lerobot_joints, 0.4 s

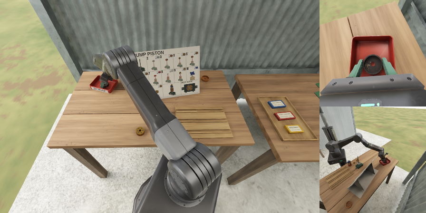R joints -63 77 31 25 50 127, 421 728 844, -11 49 -87, 97 23 0, 56. Torso joints 508. Base. Head 26 51. Camera -100 38 1544, 56 27 -78, 44 -90 0
{"j1.pos": -62.6, "j2.pos": 77.5, "j3.pos": 31.5, "j4.pos": 25.1, "j5.pos": 49.9, "j6.pos": 126.6, "grip.pos": 51, "t1.pos": 508.1, "forward.pos": 0.0, "left.pos": 0.0, "turn_left.pos": 0.0, "pan.pos": 26.1, "tilt.pos": 51.1}

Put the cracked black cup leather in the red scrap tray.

{"j1.pos": -62.6, "j2.pos": 78.0, "j3.pos": 31.1, "j4.pos": 25.1, "j5.pos": 49.9, "j6.pos": 126.5, "grip.pos": 61, "t1.pos": 508.1, "forward.pos": 0.0, "left.pos": 0.0, "turn_left.pos": 0.0, "pan.pos": 26.1, "tilt.pos": 51.1}
